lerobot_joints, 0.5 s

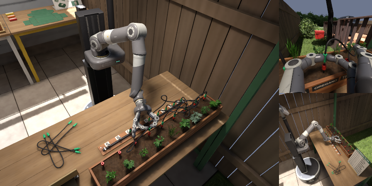R joints -25 56 -22 112 48 -76 121, 799 -18 993, 97 -25 -8, -25 -97 1, 4, tips 0 -16 158, 30 95 176, 0 12 160, -30 95 176. Torso joints 799. Base. Camera 1258 -405 1873, -59 39 -70, 52 85 4
{"j1.pos": -25.2, "j2.pos": 56.2, "j3.pos": -21.8, "j4.pos": 111.7, "j5.pos": 48.1, "j6.pos": -76.3, "j7.pos": 120.9, "grip.pos": 3, "thumb_x.pos": 0.0, "thumb_y.pos": -15.8, "thumb_z.pos": 157.6, "index_x.pos": 30.3, "index_y.pos": 95.0, "index_z.pos": 176.4, "middle_x.pos": 0.0, "middle_y.pos": 11.6, "middle_z.pos": 160.1, "ring_x.pos": -30.3, "ring_y.pos": 94.6, "ring_z.pos": 176.3, "t1.pos": 798.9, "forward.pos": 0.0, "left.pos": 0.0, "turn_left.pos": 0.0}

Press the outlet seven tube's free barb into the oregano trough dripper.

{"j1.pos": -24.8, "j2.pos": 57.4, "j3.pos": -21.6, "j4.pos": 110.5, "j5.pos": 48.2, "j6.pos": -76.7, "j7.pos": 121.3, "grip.pos": 0, "thumb_x.pos": 0.0, "thumb_y.pos": 0.0, "thumb_z.pos": 147.5, "index_x.pos": 30.3, "index_y.pos": 95.2, "index_z.pos": 176.3, "middle_x.pos": 0.0, "middle_y.pos": -14.2, "middle_z.pos": 141.7, "ring_x.pos": -30.3, "ring_y.pos": 94.2, "ring_z.pos": 176.4, "t1.pos": 798.8, "forward.pos": 0.1, "left.pos": 0.0, "turn_left.pos": 0.0}
